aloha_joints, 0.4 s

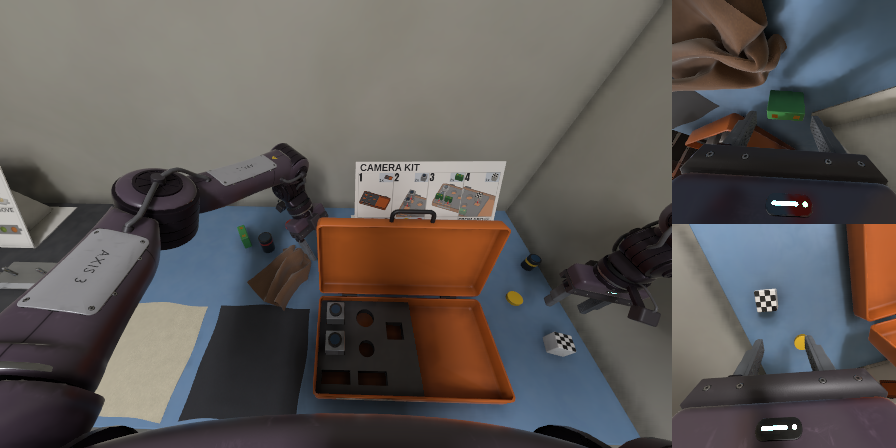R joints 104 94 -112 96 -82 -2 108, 360 -530 123, 0 0 -100, 26 97 0, 58. L joints 85 7 -112 43 -70 43 0, 555 39 76, -31 -39 -87, 78 -62 0, 78. Torso joints 803. Base. Head 0 49. Camera 134 -3 661, 66 0 -75, 0 -100 0
[1.487, 0.129, -1.963, 0.748, -1.220, 0.751, 0.004, 0.71, 1.817, 1.632, -1.949, 1.682, -1.438, -0.031, 1.883, 0.53, 0.803, 0.000, 0.000, 0.000, -0.001, 0.850]

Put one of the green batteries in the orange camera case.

[1.423, 0.099, -1.942, 0.740, -1.170, 0.697, 0.038, 0.68, 1.817, 1.632, -1.949, 1.682, -1.438, -0.031, 1.884, 0.53, 0.803, 0.000, 0.000, 0.000, 0.000, 0.852]
